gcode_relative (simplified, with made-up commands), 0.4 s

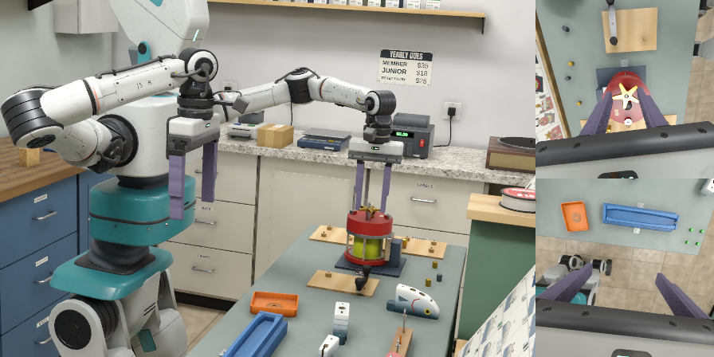R 320 -340 271, 0 0 -100, 0 -100 0, 128. L 554 217 163, 0 0 -100, -99 -11 0, 50. Base. Camera 877 -1585 654, -31 92 -23, 94 33 5

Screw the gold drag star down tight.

T2 G91 G1 X-1.7 Y-3.2 Z0.1 A0.0 B0.1 C-48.2 S43.7
